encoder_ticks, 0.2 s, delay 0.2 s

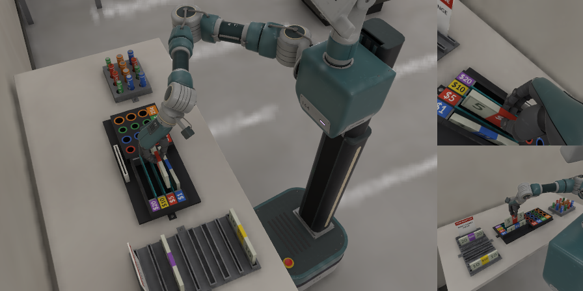R joints 86 55 -88 117 -124 80 -108, 534 -162 131, -8 0 -100, 99 -14 -8, 6, tips 15 36 124, 24 58 125, 7 58 125, -10 42 56, -22 41 51. Torso joints 699. Base. Camera 784 588 1179, -32 -52 -79, -86 51 1
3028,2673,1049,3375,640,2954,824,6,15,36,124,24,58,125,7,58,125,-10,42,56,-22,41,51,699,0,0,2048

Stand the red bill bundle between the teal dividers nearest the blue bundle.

3000,2669,1036,3366,608,2930,834,0,16,49,120,23,52,123,6,52,122,-10,42,56,-21,41,51,699,0,0,2048
